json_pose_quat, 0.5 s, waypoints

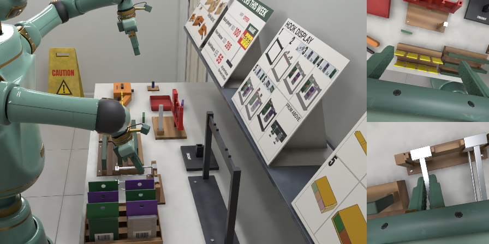R 462 -5 65, 44 0 -90, 0 -100 0, 7. L 467 402 363, 26 0 -97, 0 -100 0, 110. Base. Camera 398 -1288 856, 14 89 -43, 99 -14 4
{"right": {"position": [0.462, -0.005, 0.065], "rotation": [0.000, -0.975, -0.001, -0.223], "gripper": 0.007}, "left": {"position": [0.467, 0.402, 0.363], "rotation": [0.000, 0.992, 0.000, 0.129], "gripper": 0.110}, "base": [0.000, 0.000, 0.000]}

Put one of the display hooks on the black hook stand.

{"right": {"position": [0.475, -0.012, 0.150], "rotation": [0.001, -0.977, -0.001, -0.214], "gripper": 0.000}}
